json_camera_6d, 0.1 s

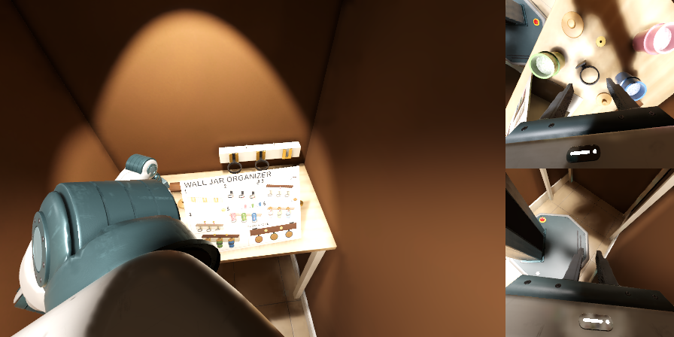R 219 747 599, -24 17 95, 85 -44 29, 30. L -334 170 868, 2 67 74, -79 -44 42, 82. Base. Head 48 46. Camera 1651, 0 -70 -72
{"right": {"position": [0.219, 0.747, 0.599], "rotation": [-0.476, -0.879, 0.039, 0.846, -0.445, 0.295], "gripper": 0.030}, "left": {"position": [-0.334, 0.170, 0.868], "rotation": [-0.607, 0.597, -0.525, -0.794, -0.436, 0.423], "gripper": 0.082}, "base": [0.000, 0.000, 0.000], "head": [0.844, 0.802]}

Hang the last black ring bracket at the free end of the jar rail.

{"right": {"position": [0.219, 0.747, 0.599], "rotation": [-0.475, -0.879, 0.040, 0.846, -0.444, 0.296], "gripper": 0.030}, "left": {"position": [-0.334, 0.172, 0.870], "rotation": [-0.598, 0.600, -0.531, -0.801, -0.430, 0.416], "gripper": 0.082}, "base": [0.000, 0.000, 0.000], "head": [0.843, 0.802]}
